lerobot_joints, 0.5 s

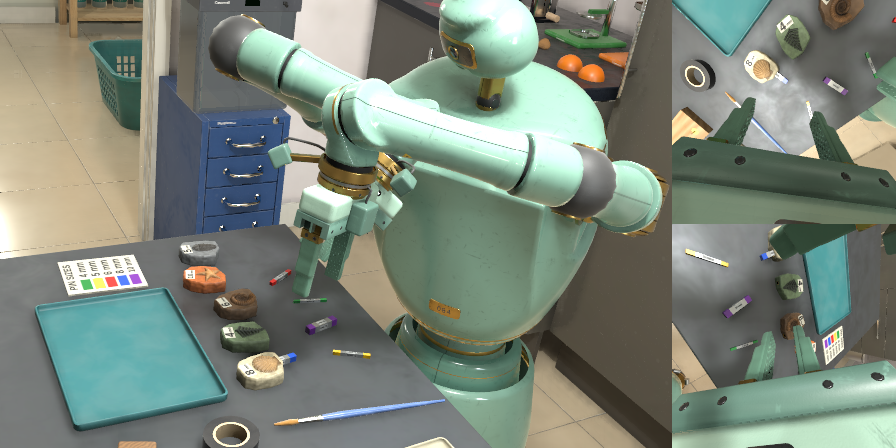R joints 141 19 -98 120 -143 128 -4, 525 -92 958, 59 -30 -75, 59 -46 66, 24. L joints 132 -1 -91 56 -114 115 -73, 629 -34 979, 13 -7 -99, -99 5 -13, 68. Torso joints 129. Camera 1463 362 1518, -81 -37 -45, -47 87 13
{"right_j1.pos": 141.2, "right_j2.pos": 18.9, "right_j3.pos": -97.6, "right_j4.pos": 120.1, "right_j5.pos": -143.4, "right_j6.pos": 127.9, "right_j7.pos": -4.4, "right_grip.pos": 22, "left_j1.pos": 132.1, "left_j2.pos": -1.3, "left_j3.pos": -90.6, "left_j4.pos": 55.7, "left_j5.pos": -113.9, "left_j6.pos": 115.3, "left_j7.pos": -73.3, "left_grip.pos": 61, "t1.pos": 129.2}

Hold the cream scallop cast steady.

{"right_j1.pos": 143.8, "right_j2.pos": 4.4, "right_j3.pos": -113.8, "right_j4.pos": 113.2, "right_j5.pos": -148.8, "right_j6.pos": 117.6, "right_j7.pos": 68.8, "right_grip.pos": 22, "left_j1.pos": 125.3, "left_j2.pos": -7.2, "left_j3.pos": -87.7, "left_j4.pos": 45.0, "left_j5.pos": -120.4, "left_j6.pos": 109.7, "left_j7.pos": -34.7, "left_grip.pos": 61, "t1.pos": 129.1}
